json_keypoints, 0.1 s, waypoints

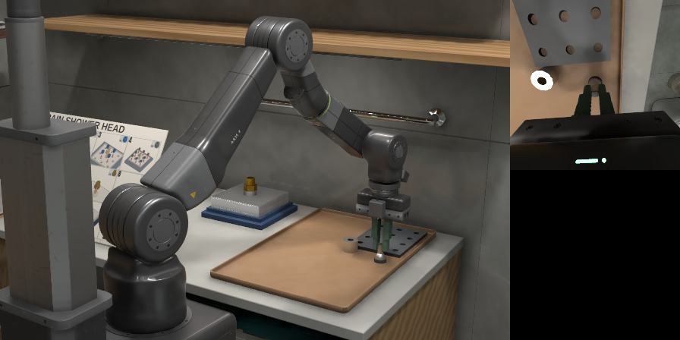R 626 -206 45, 0 0 -100, 2 -100 0, 12. Base. Camera -892 -849 677, 81 52 -27, 55 -84 1
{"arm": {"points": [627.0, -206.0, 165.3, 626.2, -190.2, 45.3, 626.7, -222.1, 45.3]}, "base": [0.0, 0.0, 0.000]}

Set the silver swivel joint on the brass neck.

{"arm": {"points": [626.7, -206.1, 165.7, 626.2, -195.9, 45.7, 626.4, -216.1, 45.7]}, "base": [0.1, 0.0, 0.001]}
